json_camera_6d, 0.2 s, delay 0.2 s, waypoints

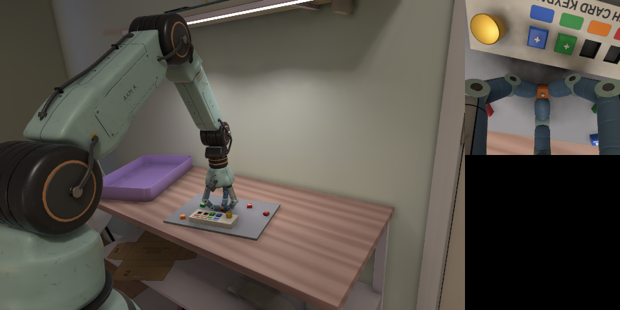R -31 176 997, 8 95 29, -73 -14 67, 13, tips 0 -15 133, 14 8 133, -11 6 132. Base. Camera 476, -7 -95 -29
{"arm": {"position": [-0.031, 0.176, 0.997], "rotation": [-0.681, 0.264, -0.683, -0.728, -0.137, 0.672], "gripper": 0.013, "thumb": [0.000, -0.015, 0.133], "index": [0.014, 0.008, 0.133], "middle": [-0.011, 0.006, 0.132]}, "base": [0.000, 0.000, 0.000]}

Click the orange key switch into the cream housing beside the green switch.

{"arm": {"position": [-0.048, 0.155, 0.979], "rotation": [-0.329, 0.305, -0.894, -0.940, -0.018, 0.340], "gripper": 0.000, "thumb": [0.000, -0.011, 0.130], "index": [0.009, 0.005, 0.130], "middle": [-0.008, 0.005, 0.130]}, "base": [-0.001, 0.000, 0.000]}
